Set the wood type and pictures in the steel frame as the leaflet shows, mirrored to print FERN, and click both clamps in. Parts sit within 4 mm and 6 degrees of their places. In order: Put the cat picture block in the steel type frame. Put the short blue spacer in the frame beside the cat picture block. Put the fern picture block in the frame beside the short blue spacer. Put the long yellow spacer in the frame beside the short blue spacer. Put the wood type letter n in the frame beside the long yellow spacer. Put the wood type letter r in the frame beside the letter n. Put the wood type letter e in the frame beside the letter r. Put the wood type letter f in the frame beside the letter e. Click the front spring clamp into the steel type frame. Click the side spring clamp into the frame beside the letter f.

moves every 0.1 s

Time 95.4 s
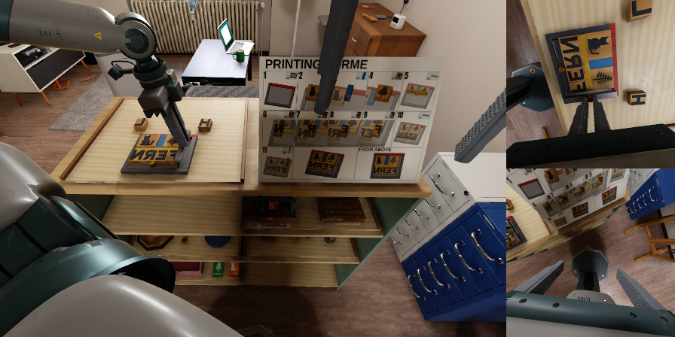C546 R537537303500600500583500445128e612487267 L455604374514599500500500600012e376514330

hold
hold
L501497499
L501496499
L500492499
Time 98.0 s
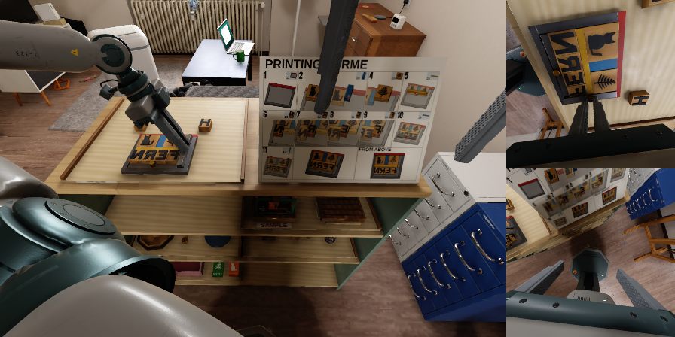C546 R537537303500600500583500445128e613487268 L455608374537593500500500600012e367522321

L500507499
L501507499
L501505499
L501503499
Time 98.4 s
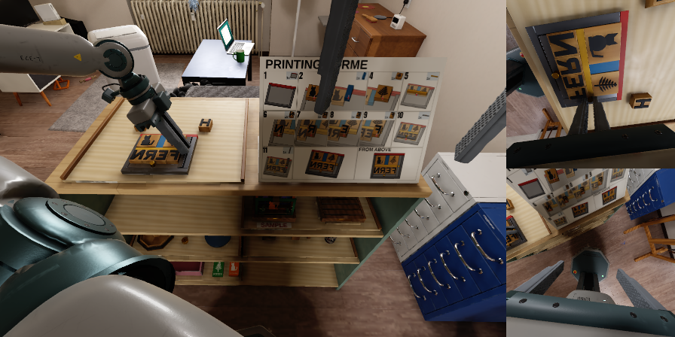C546 R537537303500600500583500445128e613487268 L455610374537593500500500600012e367523322

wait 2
L501504499
L501505499
L501507499
L501509499
L501511499
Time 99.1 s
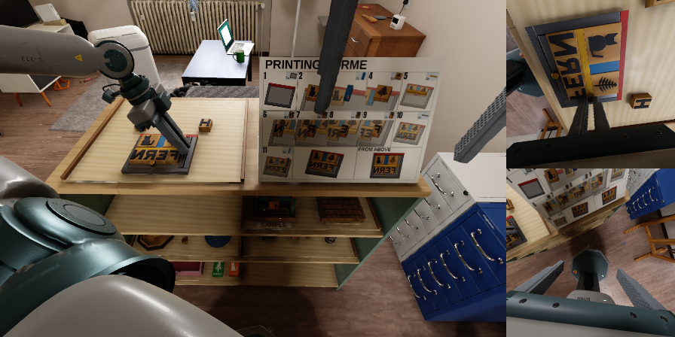C546 R537537303500600500583500445128e612487268 L454611374537593500500500600012e367523322

L501512499
hold
hold
L501508499
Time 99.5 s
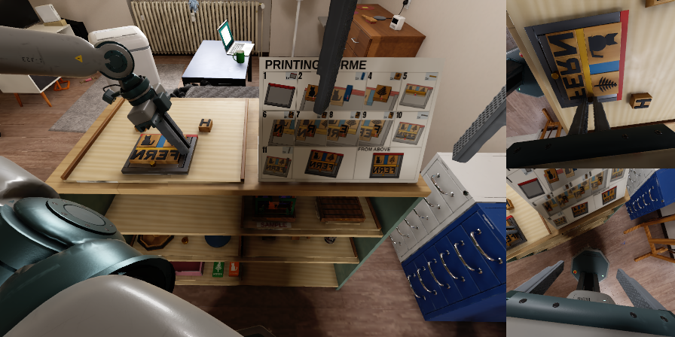C546 R537538304500600500583500445128e612487269 L454611375537593500500500600012e367523323

L501504499
L501501499
L501498499
L501497499
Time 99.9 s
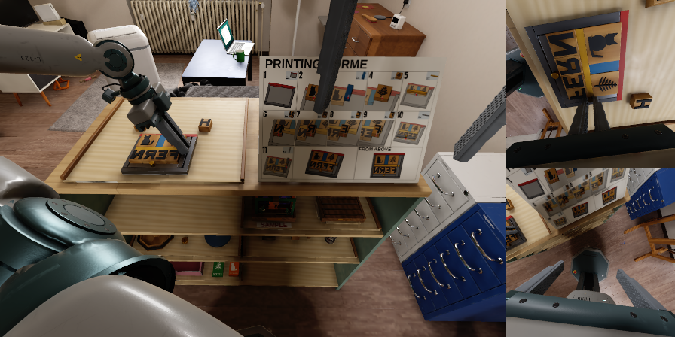C546 R537537303500600500583500445128e612487268 L454611374537593500500500600012e367523322

hold
hold
L501497499
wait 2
L501497499
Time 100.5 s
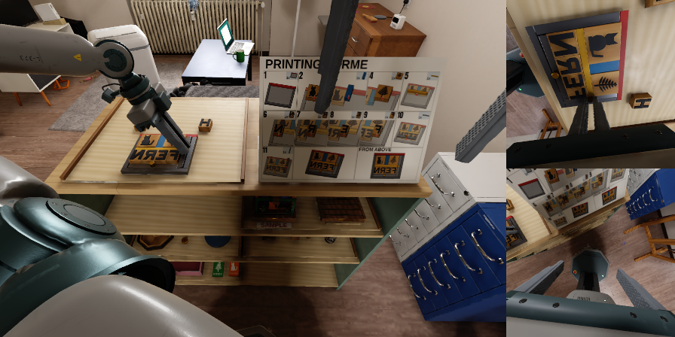C546 R537537303500600500583500445128e613487267 L455610374537593500500500600012e367523321

L501496499
hold
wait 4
L501498498
L501496498
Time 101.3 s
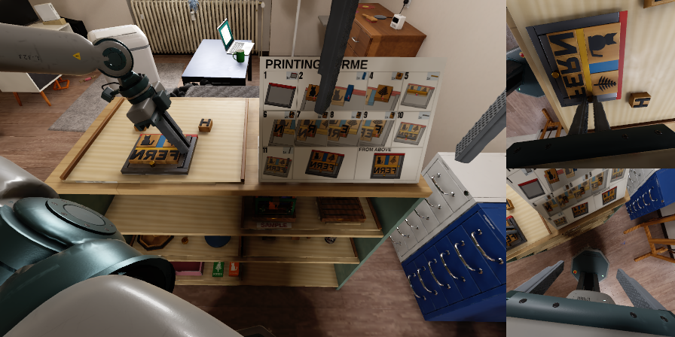C546 R537537303500600500583500445128e613487267 L455610374537593500500500600012e367522321

L501494498
L501492498
L501493499
L500496499
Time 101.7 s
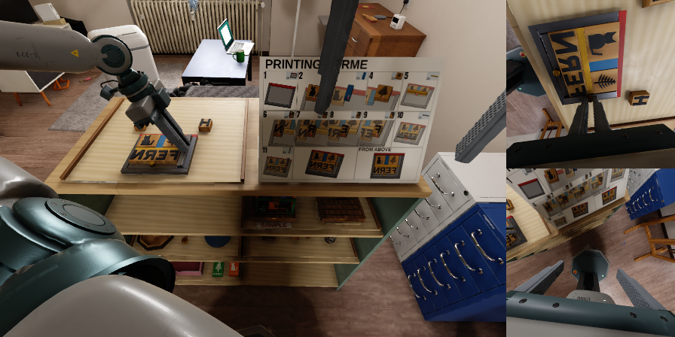C546 R537537303500600500583500445128e613487268 L455608374537593501500500600012e367522321

L499501499
L499504499
L500506499
L500507499
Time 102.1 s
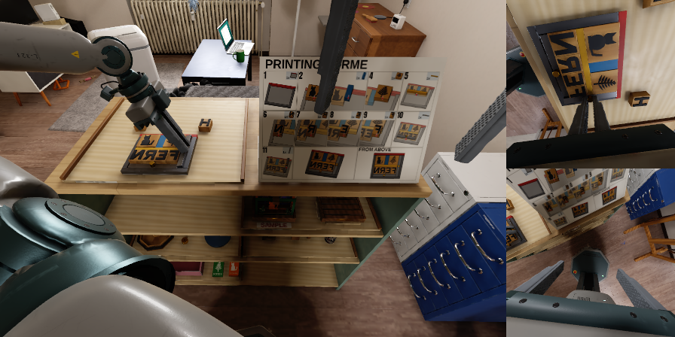C546 R537537303500600500583500445128e613487268 L455609374537593500500500600012e367522321

L501506498
L501505498
hold
hold
L501504498
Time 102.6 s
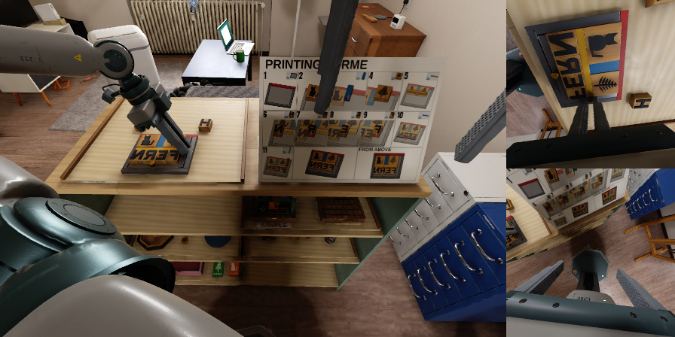C546 R537537303500600500583500445128e613487268 L455611374537593500500500600012e367523322

L501507498
L501510499
L500514499
L500516499
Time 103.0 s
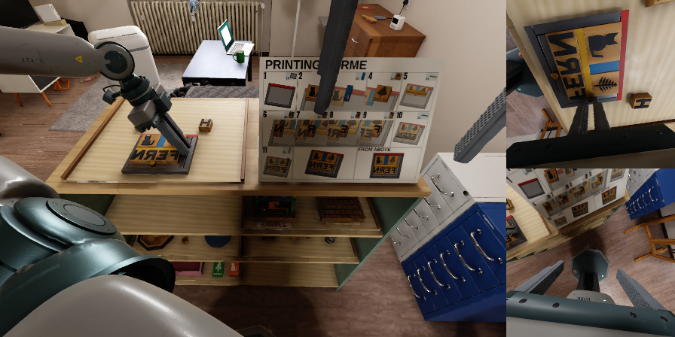C546 R537537303500600500583500445128e612487269 L454611375537593501500499600012e367523323

L500517499
hold
hold
L500512498
L500506498
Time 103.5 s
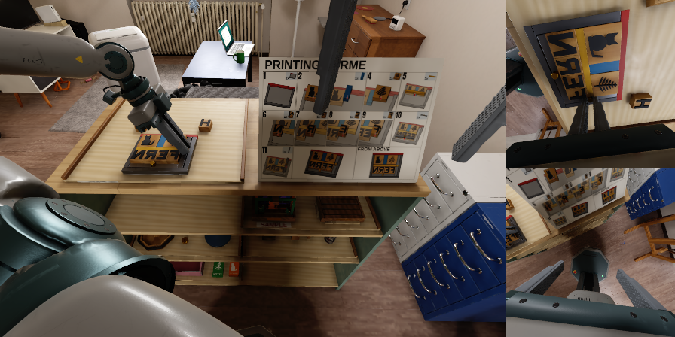C546 R537538304500600500583500445128e612487269 L454611375538593501500499600012e367524323

L500502498
L501498498500500500500
L501497498
hold
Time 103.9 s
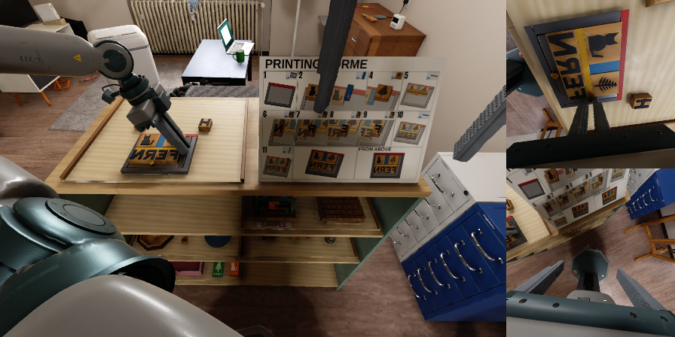C546 R537537303500600500583500445128e612487268 L455611374537593500500500600012e367523321

hold
hold
hold
L500498499
hold
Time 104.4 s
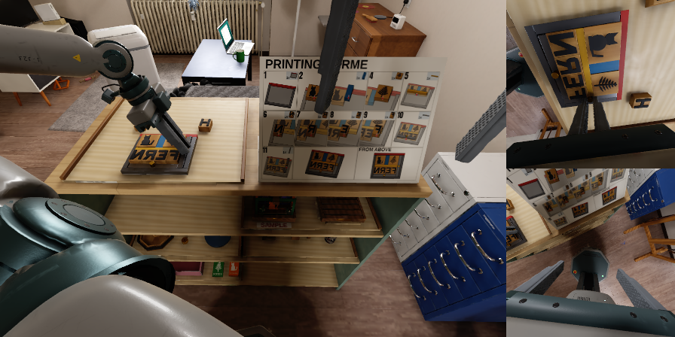C546 R537537303500600500583500445128e613487267 L455610374537593501500499600012e367522321

hold
L500497499
hold
hold
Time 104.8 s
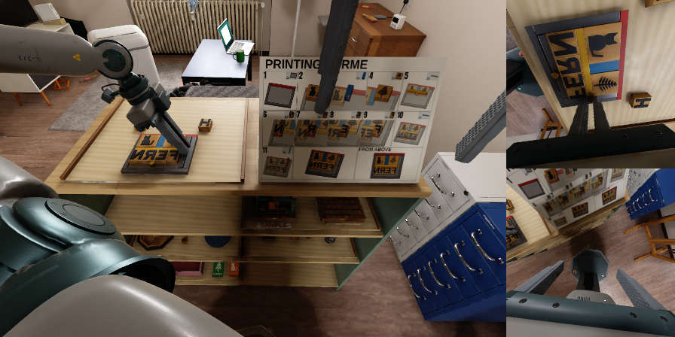C546 R537537303500600500583500445128e613487267 L455610374538593501500500600012e367522321

hold
L501498498
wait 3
L500497499
L500496499
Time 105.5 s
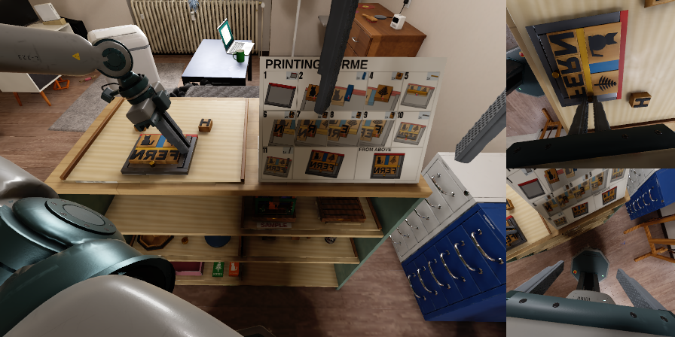C546 R537537303500600500583500445128e613487267 L455610374538593500500500600012e367522321

L500494499
L500492498
hold
hold
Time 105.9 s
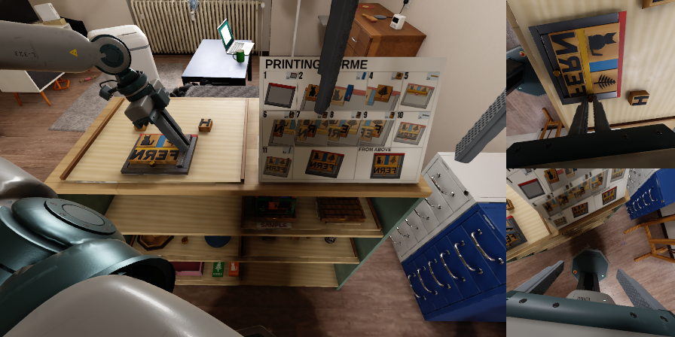C546 R537537303500600500583500445128e613487268 L455608374538593500500500600012e367522320

L501501499
L501504499
L500507499
L500507499
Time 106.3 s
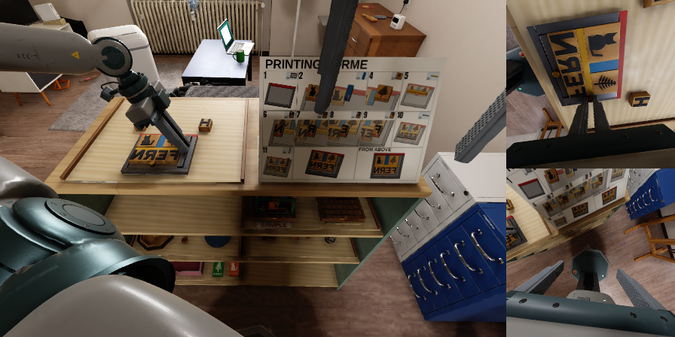C546 R537537303500600500583500445128e613487268 L455609374538593500500500600012e367522321

L500506499
L501504499
hold
L500502499
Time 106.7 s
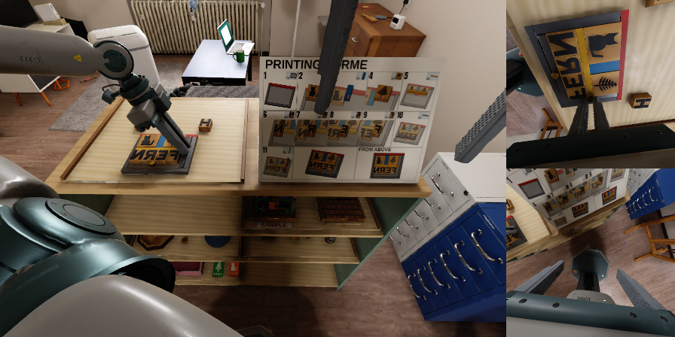C546 R537537303500600500583500445128e613487268 L455611374538593500500500600012e367523322

hold
hold
hold
L500505498
L501509498
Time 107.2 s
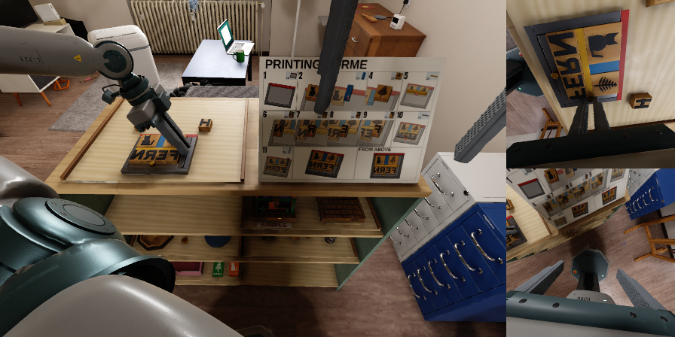C546 R537537303500600500583500445128e612487268 L455611374538593500500500600012e367523322

L501514498
L500518498
L500521499
L500524499
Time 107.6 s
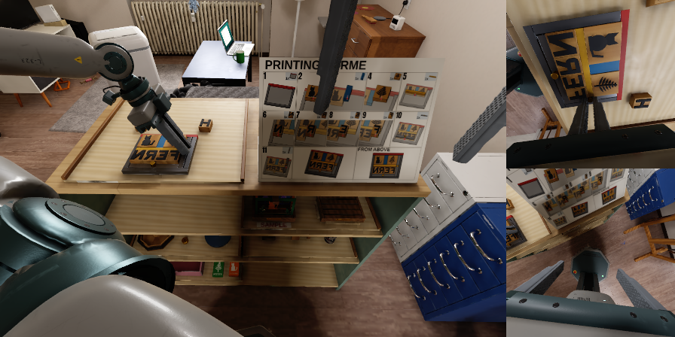C546 R537538304500600500583500445128e612487269 L454611375538592501500499600012e366523323

hold
L500523499
L500516498
L500509498
